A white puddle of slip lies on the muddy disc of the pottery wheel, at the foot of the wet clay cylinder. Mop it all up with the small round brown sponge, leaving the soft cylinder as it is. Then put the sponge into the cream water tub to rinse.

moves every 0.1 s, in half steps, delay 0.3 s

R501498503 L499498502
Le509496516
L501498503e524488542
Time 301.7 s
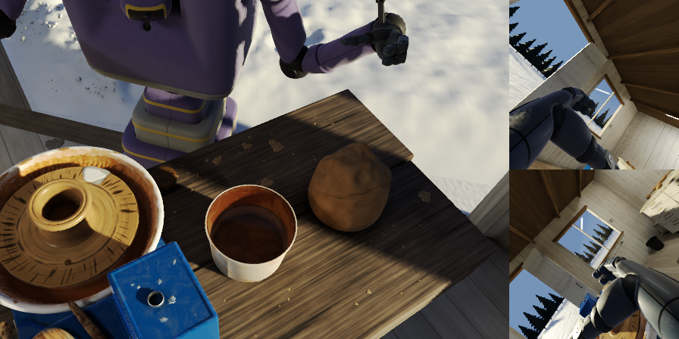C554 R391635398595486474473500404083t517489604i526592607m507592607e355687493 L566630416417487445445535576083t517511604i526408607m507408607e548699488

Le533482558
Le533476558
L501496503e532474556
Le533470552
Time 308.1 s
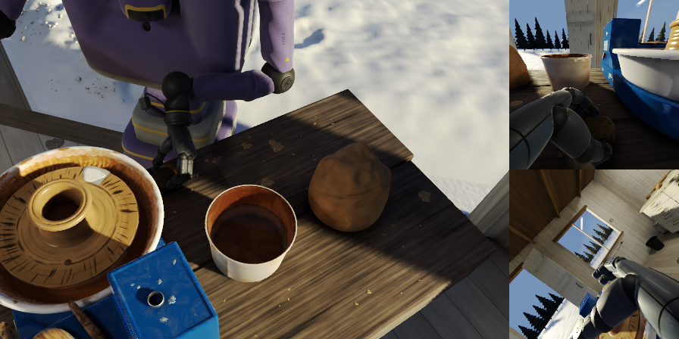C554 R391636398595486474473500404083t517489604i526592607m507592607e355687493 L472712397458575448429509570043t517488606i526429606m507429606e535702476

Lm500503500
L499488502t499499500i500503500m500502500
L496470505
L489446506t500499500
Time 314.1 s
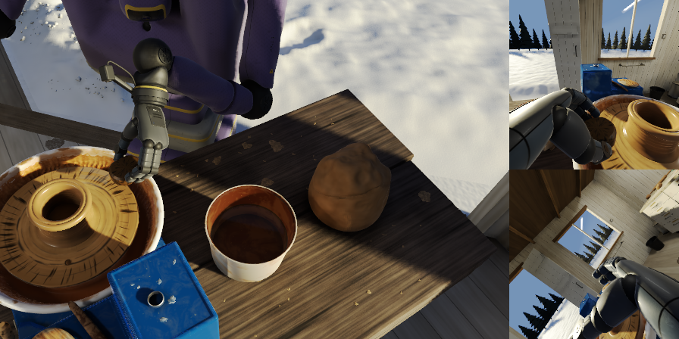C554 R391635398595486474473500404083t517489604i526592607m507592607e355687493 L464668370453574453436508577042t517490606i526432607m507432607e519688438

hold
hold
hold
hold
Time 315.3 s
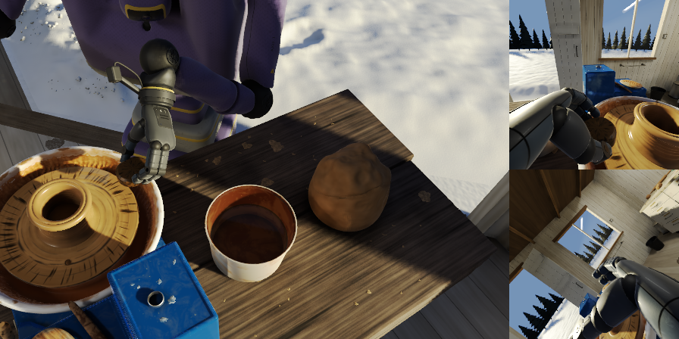C554 R391636398595486474473500404083t517489604i526592607m507592607e355687493 L465668369453575453436508577042t517490606i526432607m507432607e519688439

L565500487508480497500
L582502483509474495500
L592502480509472495500
L597504478509472495500e520500499
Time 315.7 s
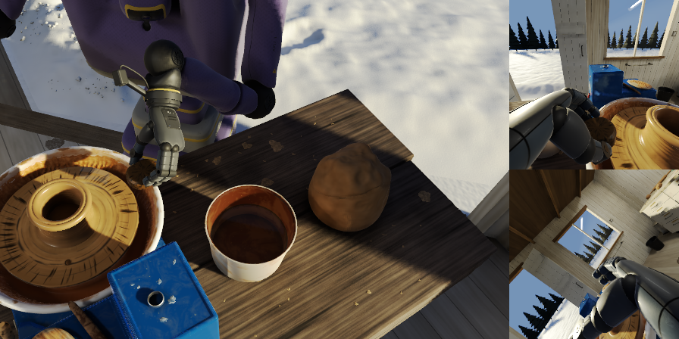C554 R391636398595486474473500404083t517489604i526592607m507592607e355687493 L471668368457576451431508572042t517490606i526432607m507432607e520688439

L597504478509474495500e512502503
L597504478509474495500e503502503
L597502478509472495500e500500500
L594508481510472495500
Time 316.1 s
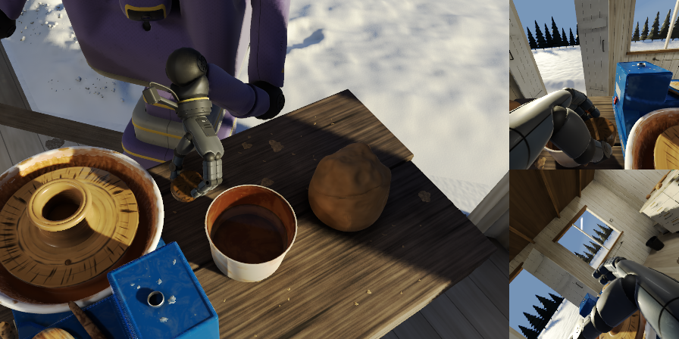C554 R391636398595486474473500404083t517489604i526592607m507592607e355687493 L492669364470581449418506557042t517490606i526432607m507432607e525688439

L578526481509474495500
L559544480507480494500e496510511
L536560484506488496500e487516521
L514568491507496498500
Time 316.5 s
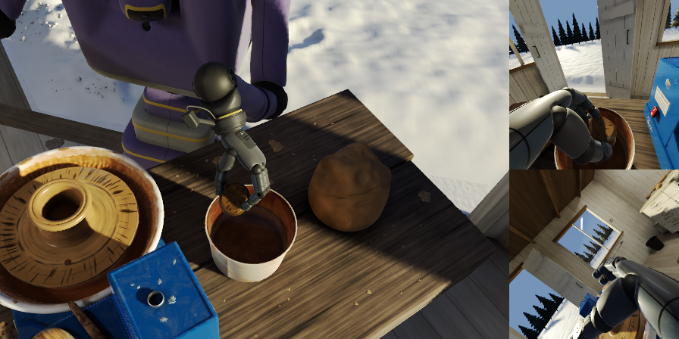C554 R391636398595486474473500404083t517489604i526592607m507592607e355687493 L515673359485586451407505537042t517489606i526432607m507432607e528688439

L503568493505500498500
L498566493505500498500
L498552495505500498500
L499534497
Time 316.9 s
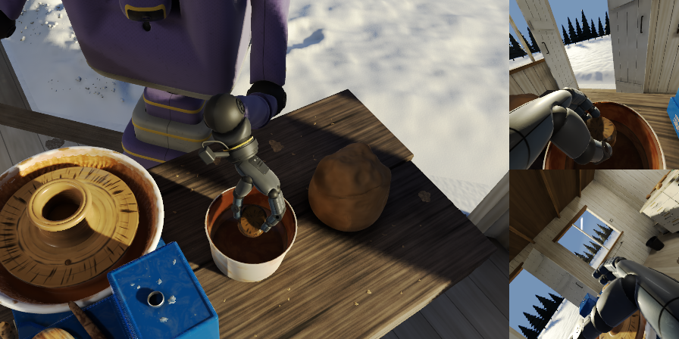C554 R391635398595486474473500404083t517489604i526592607m507592607e355687493 L520688356490588455406506532042t517490606i526432607m507432607e527692444

L500518500t500502500i500497500m500497500
L501510503t500509500i500489500m500489500
Lt500514500i500484500m500484500
Lt500512499m500486499
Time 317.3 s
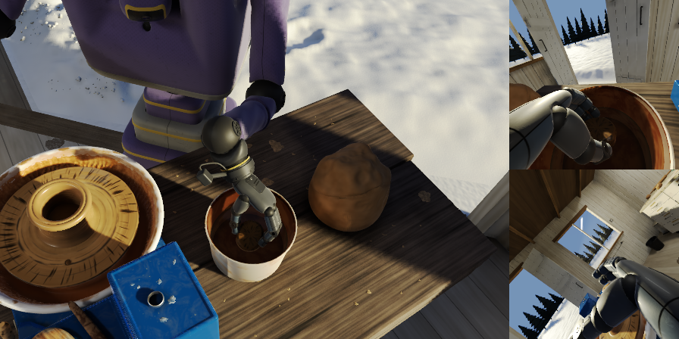C554 R391636398595486474473500404083t517489604i526592607m507592607e355687493 L520697354490590457406506533043t517490606i526431607m507431607e526693446

L499496502
Lt500503500m500497500
Li500499500m500499500
hold
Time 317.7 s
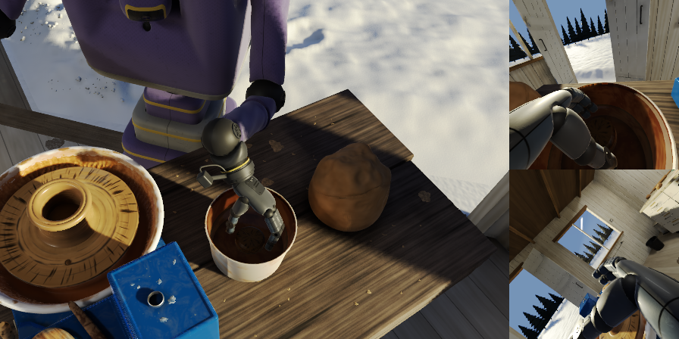C554 R391636398595486474473500404083t517489604i526592607m507592607e355687493 L520697355490590457406506533072t517504605i526416607m507416607e526693447

hold
L503480503497500501500t500502500i500497500m500497500
L504460506495500502500
L505442510492500503500
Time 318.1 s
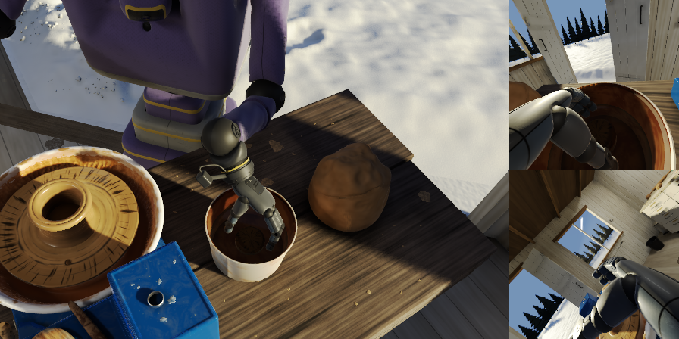C554 R391636398595486474473500404083t517489604i526592607m507592607e355687493 L520697355490590457406506533075t517505606i526415607m507415607e526693447

L506432513490500505500
L508428518490500505500
L511428528488500504500
L517430543488500504500e516500502
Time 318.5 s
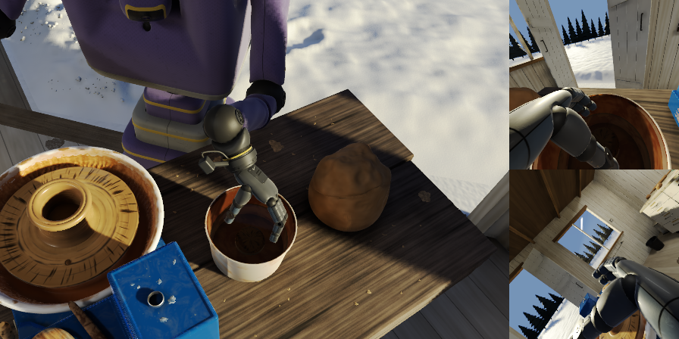C554 R391636398595486474473500404083t517489604i526592607m507592607e355687493 L520686356488587451406505532079t517507605i526412607m507412607e527692445

L523434556487500506500e522504509
L524442559487500506500
L522452554490500505500
L515462543492502503500e494506510
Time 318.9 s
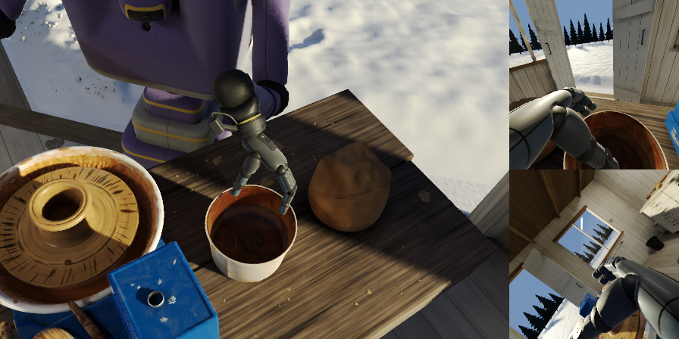C554 R391636398595486474473500404083t517489604i526592607m507592607e355687493 L523673363486582445405505532079t517507605i526412607m507412607e528692445

L510474530495500502500e477508510
L505488515e481504505
hold
hold
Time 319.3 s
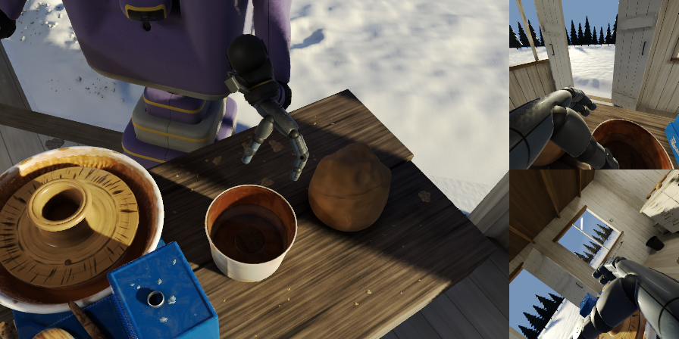C554 R391635398595486474473500404083t517489604i526592607m507592607e355687493 L526663374483577439406505532079t517507605i526412607m507412607e530694448

hold
hold
L501496503
hold
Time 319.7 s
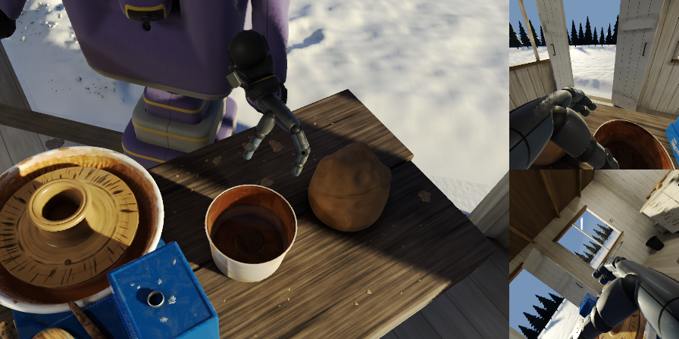C554 R391636398595486474473500404083t517489604i526592607m507592607e355687493 L527663375483577438405505532079t517507605i526412607m507412607e528694449

hold
hold
hold
hold
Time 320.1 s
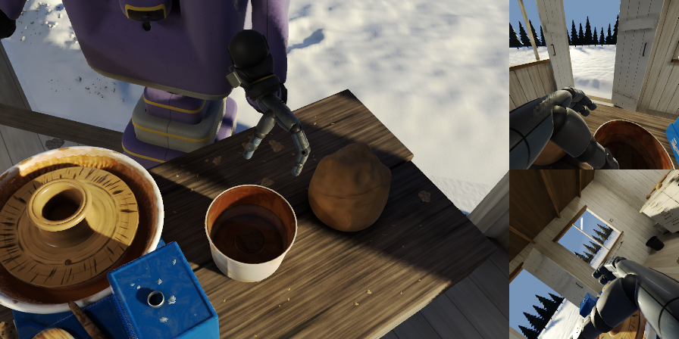C554 R391636398595486474473500404083t517489604i526592607m507592607e355687493 L527662375483577438405505532079t517507605i526412607m507412607e528694449

hold
hold
hold
hold
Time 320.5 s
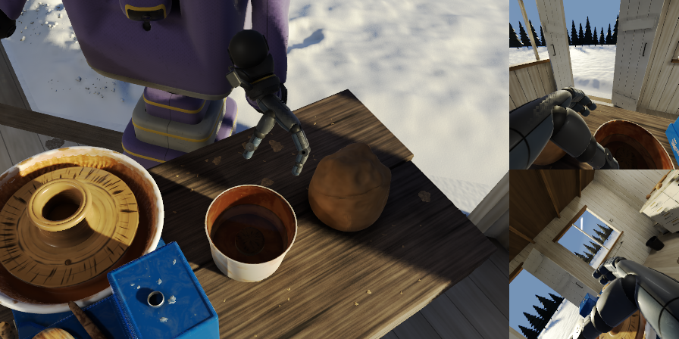C554 R391636398595486474473500404083t517489604i526592607m507592607e355687493 L527662375483577438405505532079t517507605i526412607m507412607e528694449

hold
hold
hold
hold
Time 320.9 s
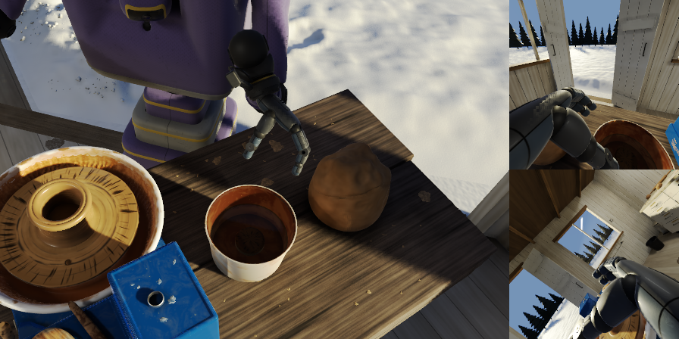C554 R391636398595486474473500404083t517489604i526592607m507592607e355687493 L527662375483577438405505532079t517507605i526412607m507412607e528694449

done
